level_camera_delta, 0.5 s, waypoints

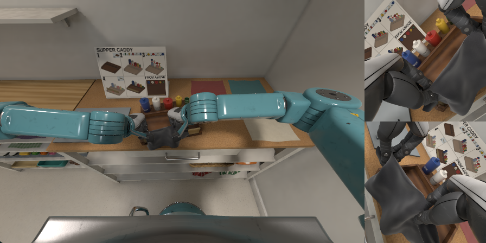R -22 414 285, 0 100 -1, -59 0 81, 0, tips 17 42 126, 26 51 126, 3 46 125. L -156 416 263, 0 100 0, 5 0 -100, 0, tips 19 -41 125, 25 -52 126, 5 -44 124. Base. Head 0 52. Camera 1357, 0 79 62, 100 0 0

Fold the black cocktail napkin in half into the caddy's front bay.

R503544540501500500500t500527489i493483493m501494497 L504542541500500500500t498477490i495516493m500505497 E499500
